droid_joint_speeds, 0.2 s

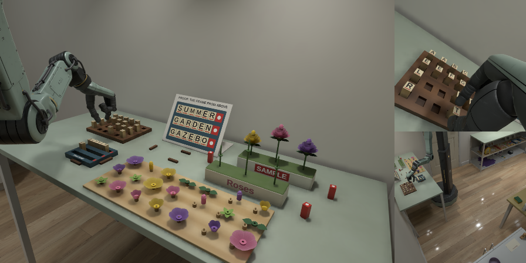R joints -84 7 103 -27 -81 43, 216 519 88, 2 4 -100, 79 61 4, 9, tips 20 36 148, 21 76 150, 8 52 90, -13 49 80. Torso joints 693. Camera 351 -544 445, 22 90 -38, 97 -23 3

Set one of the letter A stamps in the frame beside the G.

[0.20, 0.56, -0.75, 0.10, 0.28, -0.14, 0.92, 0.000, 0.000, 0.000, 0.000, 0.000, 0.000, 0.000, 0.000, 0.000, 0.000, 0.000, 0.000, 0.000]
